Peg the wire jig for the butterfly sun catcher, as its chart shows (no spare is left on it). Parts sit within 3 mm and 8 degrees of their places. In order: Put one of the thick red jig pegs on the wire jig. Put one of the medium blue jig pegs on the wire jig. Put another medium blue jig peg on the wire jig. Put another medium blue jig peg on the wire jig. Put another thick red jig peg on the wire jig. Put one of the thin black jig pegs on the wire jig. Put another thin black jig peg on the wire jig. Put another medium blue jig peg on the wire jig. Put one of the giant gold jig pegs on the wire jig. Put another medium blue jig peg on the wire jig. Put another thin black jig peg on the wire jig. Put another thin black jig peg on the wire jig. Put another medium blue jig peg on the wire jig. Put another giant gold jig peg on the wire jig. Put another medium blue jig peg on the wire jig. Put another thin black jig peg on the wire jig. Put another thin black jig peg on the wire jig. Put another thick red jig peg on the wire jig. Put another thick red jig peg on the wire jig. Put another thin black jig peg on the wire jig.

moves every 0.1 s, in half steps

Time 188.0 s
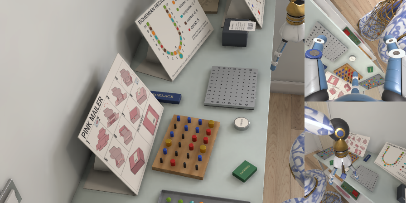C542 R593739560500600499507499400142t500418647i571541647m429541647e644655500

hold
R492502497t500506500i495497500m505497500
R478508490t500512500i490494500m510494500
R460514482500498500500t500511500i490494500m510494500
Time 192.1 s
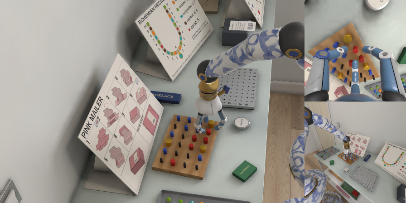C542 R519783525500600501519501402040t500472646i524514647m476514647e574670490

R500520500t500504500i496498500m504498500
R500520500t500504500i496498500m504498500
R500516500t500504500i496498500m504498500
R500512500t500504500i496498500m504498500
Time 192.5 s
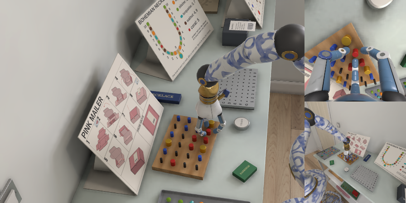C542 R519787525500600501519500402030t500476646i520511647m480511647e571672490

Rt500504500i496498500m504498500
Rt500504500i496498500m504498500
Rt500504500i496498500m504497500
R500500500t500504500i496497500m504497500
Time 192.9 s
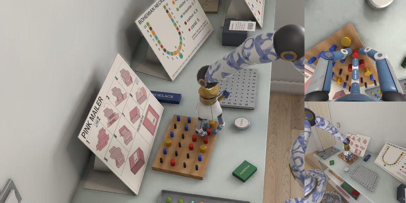C542 R519788525500600501519501402020t500481646i515509647m485509647e571672490

Rt500504500i496497500m504497500
R500498500t500504500i495497500m505498500
R500486500t500504501i499500500m501500500
R500474500t500502499i496498498m504498498
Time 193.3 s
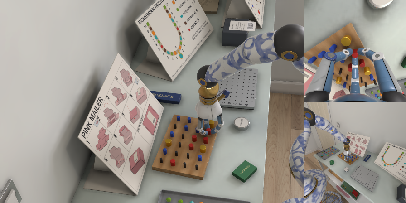C542 R519787525500600501519501402015t500485647i513507648m487507648e572671490

R500460500t500505496i491495494m509495494
R503452503499504499500t500509494i485491491m515491491
R505454514499512499500t500510495
R506460527500518500500e513492499
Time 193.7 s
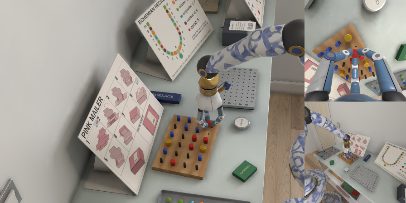C542 R519777526500600500515500401012t500485646i512506646m488506646e576668490

R508472539500524500500e503498503
R509484546500528500500
R508494551500532500500
R510498553500534500500
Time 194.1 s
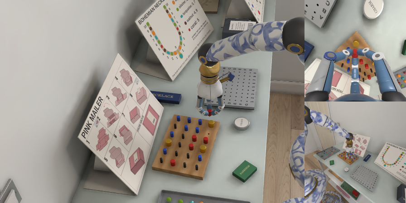C542 R521773536500600500495500400012t500486646i512506646m488506646e576668492

R511498552500536500500
R511498552500536500500
R511500552500536500500
R510500553500538500500
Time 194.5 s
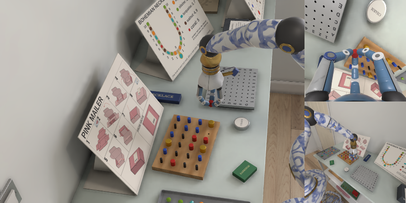C542 R523773547500600500468500405012t500486646i512506646m488506646e573670496

R510500553501536501500
R511502552501534501500e481516515
R511500552500532500500
R510504550500530500500
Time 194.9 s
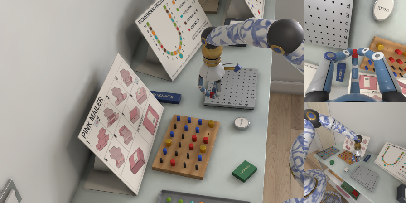C542 R525773559500600500444500417012t500486646i512506646m488506646e569674500

R511508552501526501500
R510512550501520501500
R509522543500512500500
R505532533500506500500
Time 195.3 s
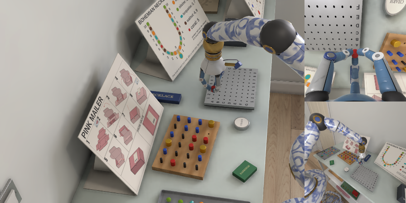C542 R528777570500600500431500427012t500486646i512506646m488506646e566678507

R503534519
R501528507
R500520500
R500512500
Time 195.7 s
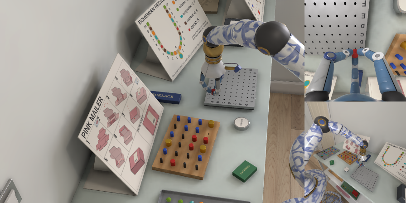C542 R528783572500600500431500428012t500486646i512506646m488506646e564681510

hold
hold
R501500499
hold
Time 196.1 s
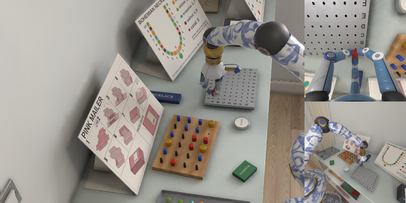C542 R528784572500600500431500428012t500486646i512506646m488506646e563681510

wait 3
R499502501
R497506500
R496508498
R497508500
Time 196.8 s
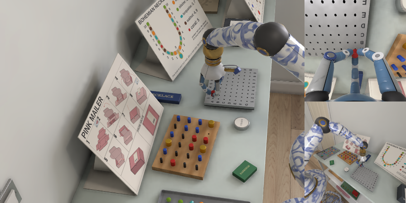C542 R527785572500600500431500428012t500486646i512506646m488506646e563682510

R500508500
R500508500
R499508499e492508497
R499508499
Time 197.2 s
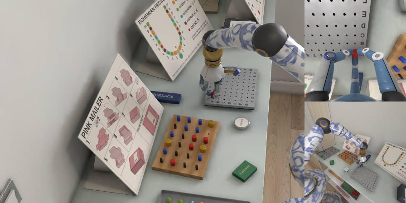C542 R527787572500600500431500428012t500486646i512506646m488506646e562683510

R500510500
R501510501
R500508500
R500504500
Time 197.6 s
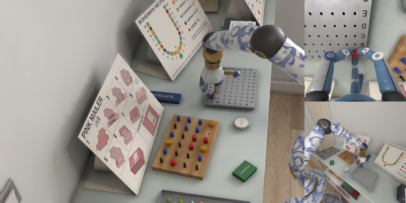C542 R527789572500600500431500428012t500486646i512506646m488506646e561684510

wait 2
Rt500507497i490495495m510495495
R500500500t500502499i497499499m503498499
Rt500499500i501500500m499500500
Rt500499500i501501500m499501500
Rt500498500i502501500m498501500
R500498500t500498500
R500490500t500493500i506504500m494504500
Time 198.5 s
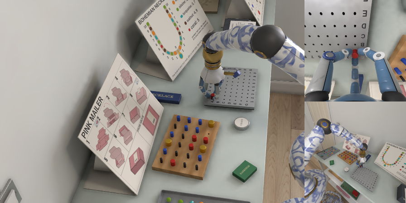C542 R527789572500600500431500428017t500483646i514508647m486508647e561684510

R500482500i506504500
R500468500
R496458496
R477456480m499501500
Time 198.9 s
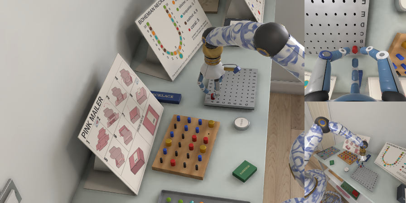C542 R527782572500600500431500428030t500477646i520511647m480511647e563681509

R452462465
R433478450
R424492442e476520468
R420498440e472526469
